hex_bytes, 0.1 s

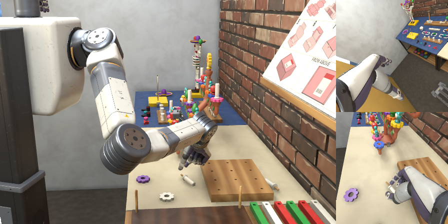R 54 535 1188, -46 88 12, 51 15 85, 13, tips 15 26 124, 15 65 125, 7 43 74, -10 40 66, -21 39 60. L -565 14 1682, 0 100 0, -27 0 -96, 96, tips 15 12 123, 21 -106 124, 4 -106 125, -13 -107 122, -28 -104 102. Base. Camera 601, 0 28 96, 100 1 0

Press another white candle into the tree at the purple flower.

7F081B7F07437DB8F2DEA7F97AE8187F38528187F380080C8017FB812800800800800800800800800800000800800800800800800800800800800800800800800800800800800
